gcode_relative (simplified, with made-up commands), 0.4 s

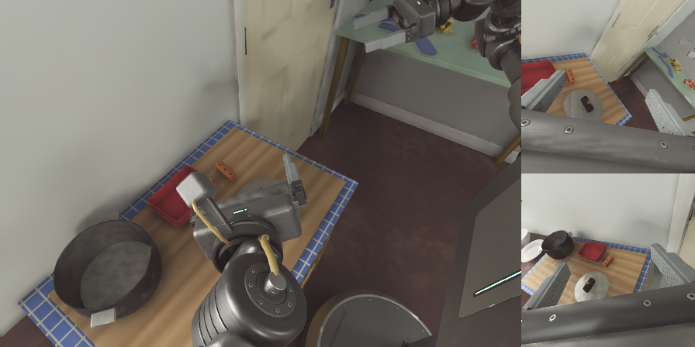R 476 -302 418, 79 49 -37, 51 -86 -6, 110. L 483 144 386, 53 -78 -34, -72 -62 31, 110. Base. Camera 339 349 706, 32 -54 -78, -85 -53 2

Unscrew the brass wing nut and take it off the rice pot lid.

T1 G91 G1 X13.9 Y54.8 Z-54.9 A-3.4 B14.9 C-4.3 S70.0
T2 G91 G1 X11.6 Y-30.8 Z-76.4 A1.0 B-1.4 C-11.2 S60.1
